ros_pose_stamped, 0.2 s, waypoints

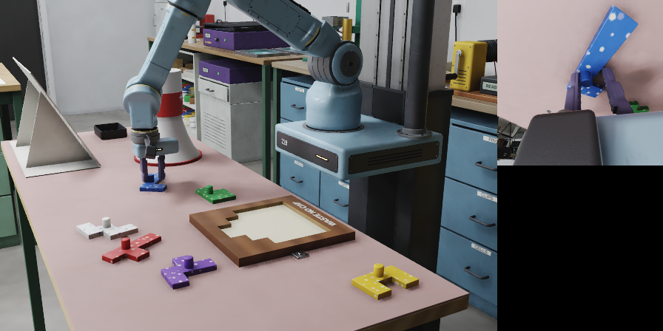R 580 -27 24, 1 -1 -100, -100 -4 -1, 30. Base. Camera 963 1261 446, -43 -85 -29, -89 46 -1
pose: {position: {x: 0.5804, y: -0.0274, z: 0.0243}, orientation: {x: -0.723, y: 0.691, z: -0.006, w: 0.001}}
gripper: {position: 0.0305}
base: {forward: 0.0000, left: 0.0000, turn_left: 0.000}

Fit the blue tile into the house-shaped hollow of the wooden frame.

pose: {position: {x: 0.5804, y: -0.0273, z: 0.0243}, orientation: {x: -0.723, y: 0.691, z: -0.006, w: 0.001}}
gripper: {position: 0.0005}
base: {forward: 0.0000, left: -0.0001, turn_left: 0.000}
